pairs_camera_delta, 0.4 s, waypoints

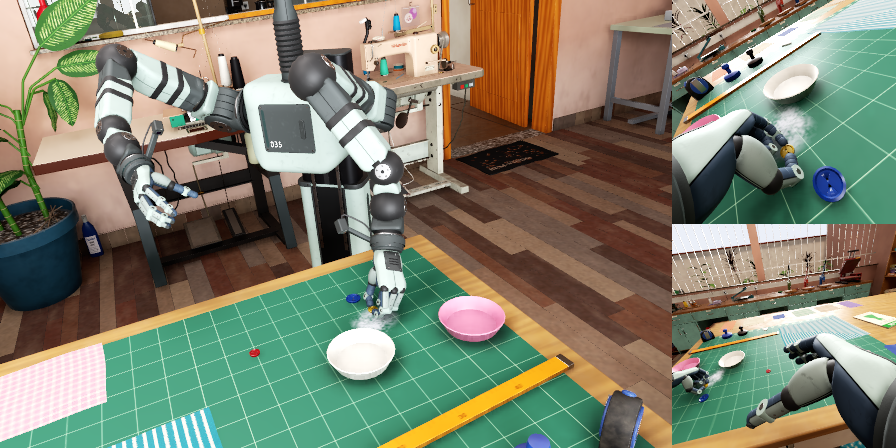R -286 -37 981, 88 47 6, -16 42 -89, 81, tips 13 -10 103, 18 89 104, 3 90 105, -11 90 102. L 67 163 965, -29 90 32, -31 -40 86, 6, tips 15 -25 90, 15 -51 91, 5 -36 61, -9 -34 55. Camera 580, -11 -89 -45

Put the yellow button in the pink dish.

R: position x=+0 y=+0 z=+0 rotation rx=-0.1 ry=+0.0 rz=+0.0 | L: position x=+0 y=-27 z=-16 rotation rx=-0.3 ry=-2.3 rz=-0.7 grip=-3 thumb thumb_x=+0 thumb_y=-2 thumb_z=+0 index index_x=+0 index_y=+2 index_z=+0 middle middle_x=+0 middle_y=+0 middle_z=-4 ring ring_x=+0 ring_y=+0 ring_z=-4
